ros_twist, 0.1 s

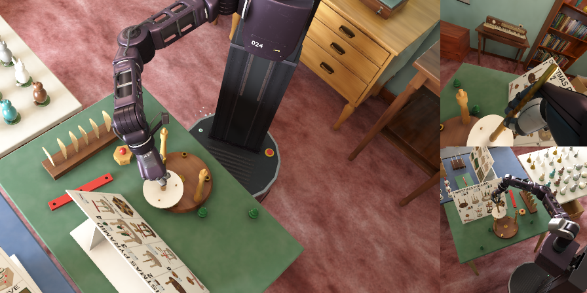R 590 -159 269, -27 18 -94, 80 59 -12, 5, tips 12 30 104, 20 45 105, 6 50 105, -8 36 47, -18 35 42. Base. Camera 1064 -9 1284, -51 -3 -86, -28 95 14

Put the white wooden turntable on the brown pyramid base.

twist: {linear: {x: -0.146, y: 0.029, z: -0.036}, angular: {x: 0.10, y: -0.16, z: 0.52}}
gripper: {position: 0.000}
thumb: {thumb_x: 0.000, thumb_y: 0.000, thumb_z: 0.000}
index: {index_x: 0.000, index_y: 0.000, index_z: 0.000}
middle: {middle_x: 0.000, middle_y: 0.000, middle_z: 0.000}
ring: {ring_x: 0.000, ring_y: 0.000, ring_z: 0.000}
little: {little_x: 0.000, little_y: 0.000, little_z: 0.000}
cmd_vel: {linear: {x: 0.000, y: 0.000}, angular: {z: 0.00}}
